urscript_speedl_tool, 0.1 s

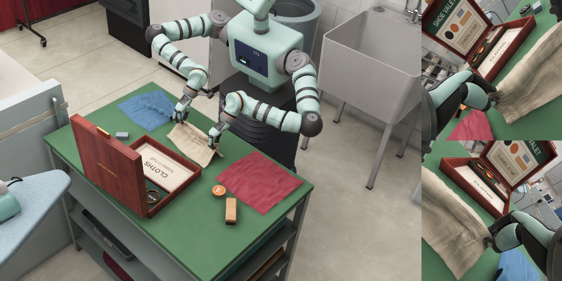R -73 1230 1481, 0 100 0, -74 0 -68, 1, tips 14 34 103, 19 45 105, 4 51 104. L 61 1230 1337, 0 100 0, 74 0 68, 0, tips 13 -35 103, 19 -44 105, 3 -48 104. Base. Camera 2100, 3 67 74, 100 -4 0

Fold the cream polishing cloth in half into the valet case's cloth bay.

speedl(in_tool([-0.002, 0.006, -0.027, 0.00, 0.00, 0.00]), a=5) # right
rq_move(255) # right
set_thumb([0.000, 0.000, 0.000]) # right
set_index([0.000, -0.011, -0.002]) # right
set_middle([-0.001, -0.014, 0.001]) # right
speedl(in_tool([0.001, -0.006, -0.036, 0.00, 0.00, 0.00]), a=5) # left
rq_move(255) # left
set_thumb([0.000, 0.000, 0.000]) # left
set_index([0.000, 0.000, 0.000]) # left
set_middle([0.000, 0.000, 0.000]) # left
set_base([0.000, 0.000, 0.00])
